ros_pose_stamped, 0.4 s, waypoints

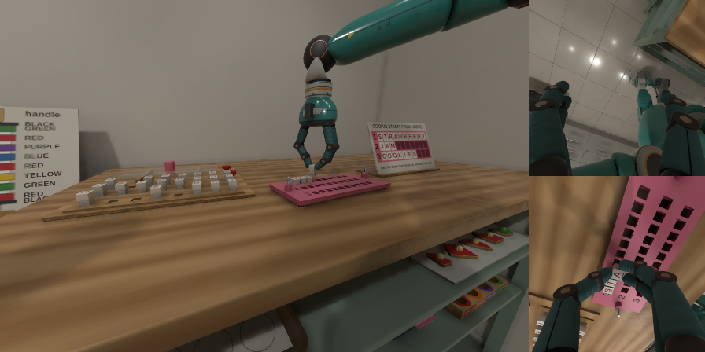R 375 -463 62, -2 1 -100, -100 -3 2, 11, tips 0 -15 145, 12 11 145, -12 15 146. L 289 332 258, 0 0 -100, 0 -100 0, 126, tips 0 75 145, 12 -74 147, -12 -74 147. Base. Head -46 14. Camera 163 -67 135, 68 -70 -24, -72 -70 0
right_pose: {position: {x: 0.3747, y: -0.4629, z: 0.0620}, orientation: {x: 0.716, y: -0.698, z: -0.011, w: 0.004}}
right_gripper: {position: 0.0111}
right_thumb: {thumb_x: 0.0000, thumb_y: -0.0149, thumb_z: 0.1447}
right_index: {index_x: 0.0115, index_y: 0.0111, index_z: 0.1454}
right_middle: {middle_x: -0.0115, middle_y: 0.0154, middle_z: 0.1464}
left_pose: {position: {x: 0.2886, y: 0.3316, z: 0.2578}, orientation: {x: 1.000, y: 0.001, z: 0.000, w: 0.000}}
left_gripper: {position: 0.1261}
left_thumb: {thumb_x: 0.0000, thumb_y: 0.0751, thumb_z: 0.1454}
left_index: {index_x: 0.0115, index_y: -0.0741, index_z: 0.1465}
left_middle: {middle_x: -0.0115, middle_y: -0.0741, middle_z: 0.1465}
base: {forward: 0.0000, left: 0.0000, turn_left: 0.000}
head: {pan: -0.800, tilt: 0.245}

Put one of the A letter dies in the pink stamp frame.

right_pose: {position: {x: 0.3748, y: -0.4628, z: 0.0526}, orientation: {x: 0.716, y: -0.698, z: -0.007, w: 0.004}}
right_gripper: {position: 0.0000}
right_thumb: {thumb_x: 0.0000, thumb_y: -0.0119, thumb_z: 0.1432}
right_index: {index_x: 0.0115, index_y: 0.0109, index_z: 0.1456}
right_middle: {middle_x: -0.0115, middle_y: 0.0097, middle_z: 0.1445}
